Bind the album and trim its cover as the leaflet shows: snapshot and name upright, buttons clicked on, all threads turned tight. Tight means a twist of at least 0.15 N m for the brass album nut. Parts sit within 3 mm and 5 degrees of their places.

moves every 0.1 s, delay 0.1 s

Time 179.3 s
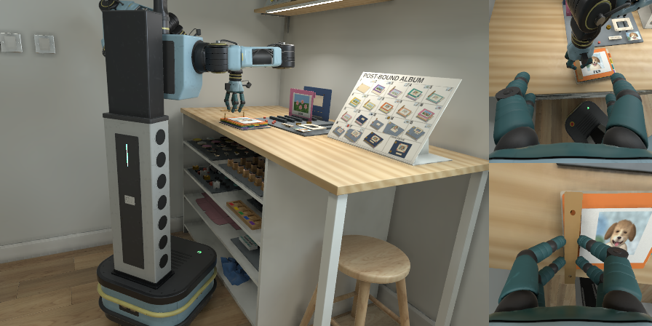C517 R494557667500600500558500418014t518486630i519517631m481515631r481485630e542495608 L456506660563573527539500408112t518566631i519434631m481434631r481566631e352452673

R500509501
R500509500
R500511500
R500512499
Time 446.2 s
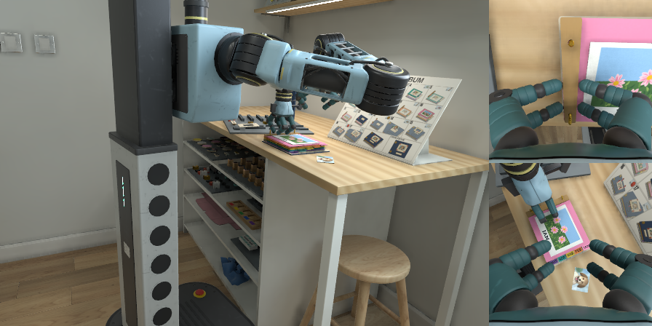C517 R562532534499582557600500502048t519468616i519532616m481532615r481468615e574509431 L540566573498600502543502410019t519518609i519482609m481482609r481518609e474489603

L502459493501502496500
L505448486501505493500e494475498
L508444477502509488500
L508444470502511485500
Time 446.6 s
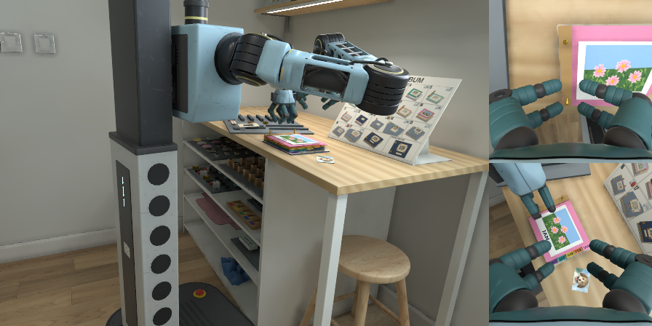C517 R562532534499582557600500502048t519468616i519532616m481532615r481468615e574509430 L542552570506600503539501408020t519518609i519482609m481482609r481518609e472483603

L506445464503513482500
L503446462503514481500
L498448460503514481500
L493449460502514481500
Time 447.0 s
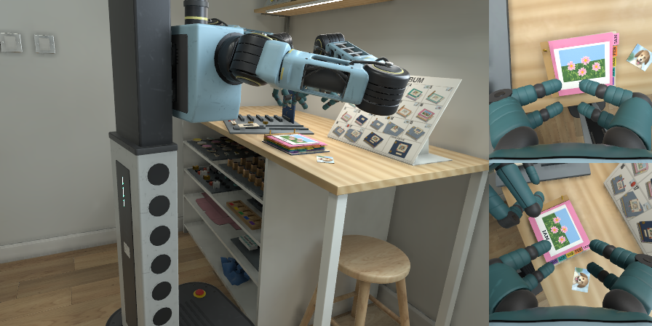C517 R562532534499582557600500502048t519468616i519532616m481532615r481468615e574509431 L544534558526596504525497403020t519518609i519482609m481482609r481518609e469475602

L488452460502514481500
L483454461502514481500e482480499
L479458461502514481500
L475461463502514481500
